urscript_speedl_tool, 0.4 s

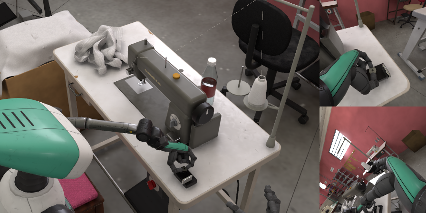R 278 1003 717, -39 -1 92, 92 -8 39, 96, tips 15 -12 123, 21 106 124, 4 106 125, -13 107 122, -28 104 102. L 135 1280 1024, 25 86 -45, -87 0 -49, 6, tips 18 -33 106, 19 -62 107, 6 -45 63, -10 -43 56, -22 -42 51. Camera 1315, 3 69 73, 100 -4 0

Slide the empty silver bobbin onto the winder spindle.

speedl(in_tool([0.000, 0.000, 0.000, 0.00, 0.00, 0.00]), a=5) # right
rq_move(0) # right
set_thumb([0.000, 0.000, 0.000]) # right
set_index([0.000, 0.000, 0.000]) # right
set_middle([0.000, 0.000, 0.000]) # right
set_ring([0.000, 0.000, 0.000]) # right
set_little([0.000, 0.000, 0.000]) # right
speedl(in_tool([-0.004, -0.001, 0.012, 0.00, 0.00, 0.00]), a=5) # left
rq_move(255) # left
set_thumb([0.000, 0.000, 0.000]) # left
set_index([0.000, 0.000, 0.000]) # left
set_middle([0.000, 0.000, 0.000]) # left
set_ring([0.000, 0.000, 0.000]) # left
set_little([0.000, 0.000, 0.000]) # left
